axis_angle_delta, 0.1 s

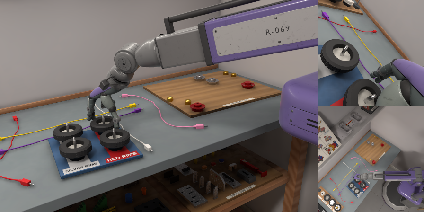R 628 341 55, 0 0 -100, 95 32 0, 93, tips 15 -7 122, 24 101 120, 7 102 123, -8 31 73, -18 32 65. Base. Camera -196 693 447, 77 -52 -37, -57 -82 -3

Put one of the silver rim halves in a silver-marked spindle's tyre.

position: -0.1 0.0 2.3; gripper: 9.3; thumb: 0.0 0.0 0.0; index: 0.0 0.0 0.0; middle: 0.0 0.0 0.0; ring: 0.0 0.1 0.2; little: 0.0 0.1 0.2
